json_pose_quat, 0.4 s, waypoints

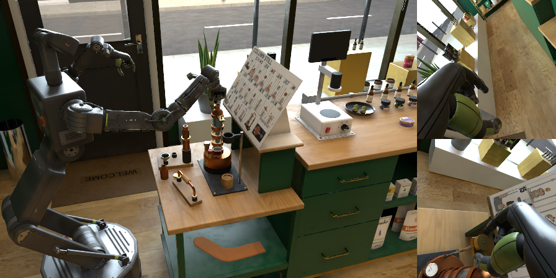R 672 -235 330, 1 0 -100, 81 59 1, 21, tips 15 22 124, 15 72 125, 6 44 74, -10 40 66, -21 39 60. L 470 305 383, 18 -3 -98, -97 17 -18, 31, tips 15 -15 124, 15 -78 125, 6 -43 74, -10 -40 66, -21 -39 59. Base. Camera -275 -1539 1074, 50 71 -50, 82 -58 -1
{"right": {"position": [0.672, -0.235, 0.330], "rotation": [0.002, 0.454, 0.891, 0.002], "gripper": 0.021, "thumb": [0.015, 0.022, 0.124], "index": [0.015, 0.072, 0.125], "middle": [0.006, 0.044, 0.074], "ring": [-0.010, 0.040, 0.066], "little": [-0.021, 0.039, 0.060]}, "left": {"position": [0.470, 0.305, 0.383], "rotation": [0.059, -0.641, 0.762, -0.067], "gripper": 0.031, "thumb": [0.015, -0.015, 0.124], "index": [0.015, -0.078, 0.125], "middle": [0.006, -0.043, 0.074], "ring": [-0.010, -0.040, 0.066], "little": [-0.021, -0.039, 0.059]}, "base": [0.000, 0.000, 0.000]}

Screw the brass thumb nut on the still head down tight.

{"right": {"position": [0.672, -0.234, 0.329], "rotation": [0.002, 0.455, 0.890, 0.002], "gripper": 0.013, "thumb": [0.015, 0.027, 0.124], "index": [0.015, 0.067, 0.125], "middle": [0.006, 0.044, 0.075]}, "left": {"thumb": [0.015, -0.016, 0.124], "index": [0.015, -0.079, 0.125], "middle": [0.006, -0.044, 0.073], "ring": [-0.010, -0.041, 0.065]}}
